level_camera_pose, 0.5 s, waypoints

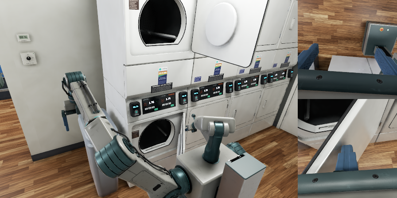R 361 925 1316, -38 73 57, 89 11 45, 0. L -291 451 668, 0 100 0, 88 0 48, 110. Camera 1726, 1 43 90, 100 -2 0
R590731579462573557589511545000 L427613417500600500588500548110

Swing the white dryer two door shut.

R559732590451562561584512553000 L427613417500600500588500547110
